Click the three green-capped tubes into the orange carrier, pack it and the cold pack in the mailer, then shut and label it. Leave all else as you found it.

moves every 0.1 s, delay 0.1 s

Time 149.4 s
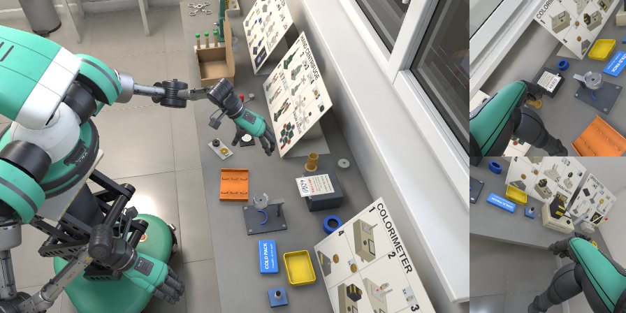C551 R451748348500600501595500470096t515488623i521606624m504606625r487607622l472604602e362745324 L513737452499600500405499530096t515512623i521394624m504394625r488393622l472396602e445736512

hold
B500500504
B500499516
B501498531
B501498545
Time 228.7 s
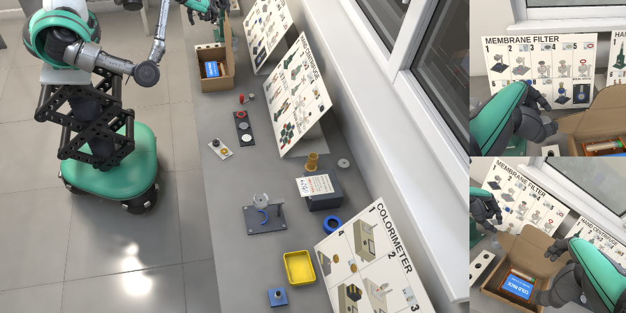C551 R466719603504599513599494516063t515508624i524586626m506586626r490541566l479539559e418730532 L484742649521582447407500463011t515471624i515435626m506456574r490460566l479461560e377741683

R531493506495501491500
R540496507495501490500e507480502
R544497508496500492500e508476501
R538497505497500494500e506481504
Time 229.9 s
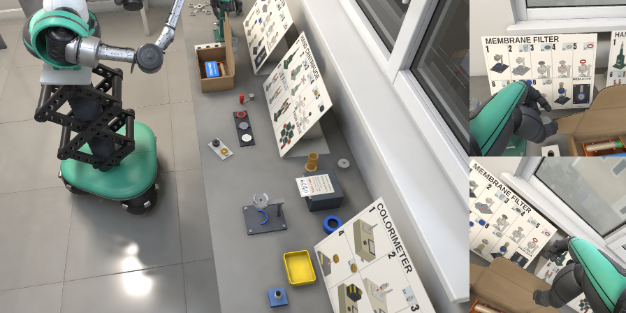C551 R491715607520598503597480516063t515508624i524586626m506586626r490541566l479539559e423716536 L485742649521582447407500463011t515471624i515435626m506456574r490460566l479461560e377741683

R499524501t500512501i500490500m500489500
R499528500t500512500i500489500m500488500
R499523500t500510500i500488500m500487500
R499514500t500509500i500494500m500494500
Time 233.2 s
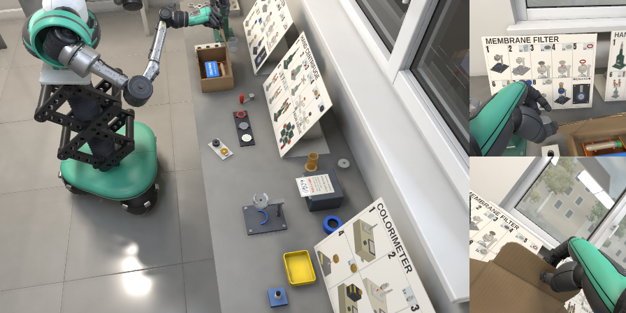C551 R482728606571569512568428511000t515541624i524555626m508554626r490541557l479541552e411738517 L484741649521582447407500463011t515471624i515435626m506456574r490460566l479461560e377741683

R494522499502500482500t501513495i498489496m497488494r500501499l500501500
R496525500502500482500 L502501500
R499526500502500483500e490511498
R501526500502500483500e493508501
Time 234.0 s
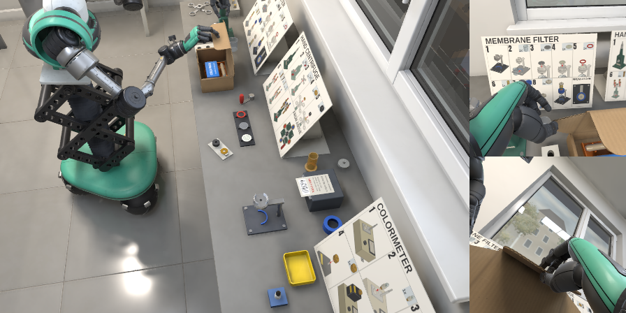C551 R478741605597519516519402503000t515540624i524554626m505554626r490543556l478542551e402748515 L484742649521582447407500463011t515471624i515435626m506456574r490460566l479461560e377741683

R505515500501500493500
hold
R503508500
hold
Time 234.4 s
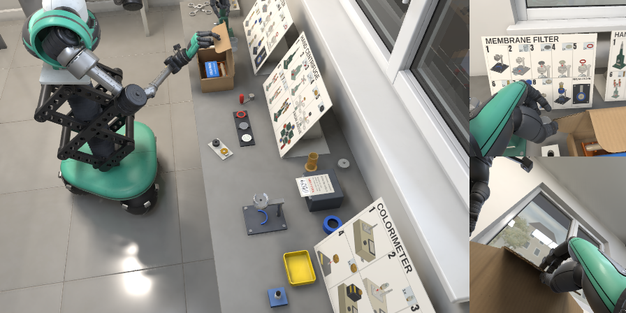C551 R479744606598505517505400500000t515540624i524555626m505556626r490543556l478542551e402749518 L484742649521582447407500463011t515471624i515435626m506456574r490460566l479461560e377741683

hold
hold
Rt501508497i499495498m501494497
R501505500t500499500i500499500m500499500
R494501499i500501500m500501500
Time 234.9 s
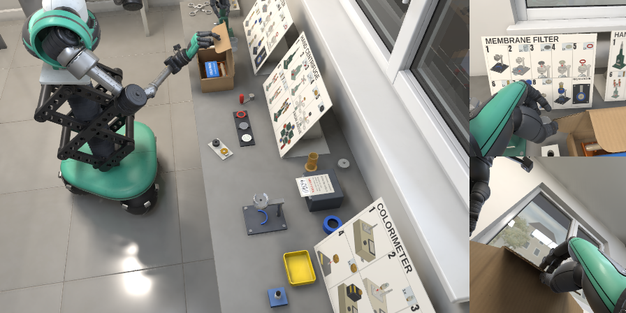C551 R479744606598505517505400500001t515540624i524556626m505557626r490543556l478542551e402749518 L484742649521582447407500463011t515471624i515435626m506456574r490460566l479461560e377741683

R485495497t500498500i500501500m499501500
R476491496t500498500i499501499m499502499
R472490495t500497500i499502499m499502499
R477486493500500503500t500492500i500507499m500507499r500500503l501498502
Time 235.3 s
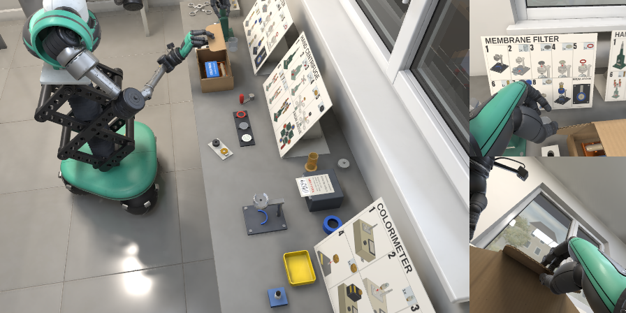C551 R471742604598507517507400501006t515537624i524559626m504559626r490543556l478542551e400749515 L485742649521582447407500463011t515471624i515435626m506456574r490460566l479461560e377741683

R486481492501499505500t500490500i500511499m501510499r500499503l500499503e498495485
R498470489504498508500t500491500m502507499r500498507l501498506e503490484
R508460487505497512500i500504500m502503500r500499504l500499504e505486483
R512456485506496515500i500499500r500499503e506484482
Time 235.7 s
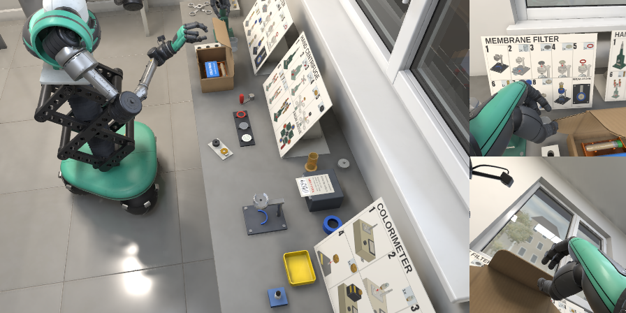C551 R467732600597516519517401498026t515527624i524569625m505568625r490541561l479540556e399748508 L485742649521582447407500463011t515471624i515435626m506456574r490460566l479461560e377741683

R513455484506496516500r500500502l500500502e507482483
R513463483506495516500m500499500e507481484
R513472483506495516500r500500502
R514483483507495516500r500500502l500500501
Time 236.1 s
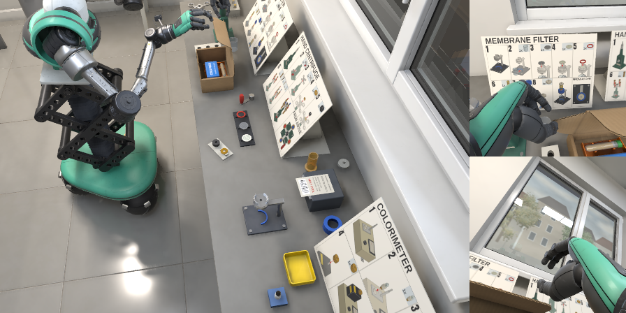C551 R472715594589536528540409492026t515526624i524567625m506568625r490541564l478540558e402740500 L485742649521582447407500463011t515471624i515435626m506456574r490460566l479461560e377741683

R514490483507495517500
R514495483506496517500r500500502
R514498483506496516500l501500501
R515499483506495516500
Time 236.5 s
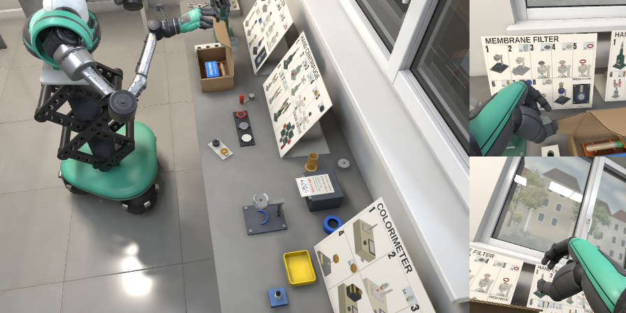C551 R478712587575554538562422487026t515526624i524567625m506567625r490541566l478540559e403733494 L485742649521582447407500463011t515471624i515435626m506456574r490460566l479461560e377741683

R515499483507495517500e499481485
R515499483507495517500e499480486
R515499483506495517500
R514500483506495517500
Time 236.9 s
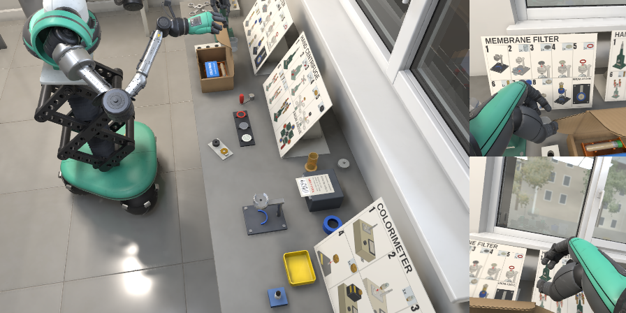C551 R484712580557566549580442486026t515526624i524567625m506567625r490541566l479539560e402726488 L485742649521582447407500463011t515471624i515435626m506456574r490460566l479461560e377741683

R514503483506496517500
R515509482507496516500
R515517483507495516500
R515527483507495517500
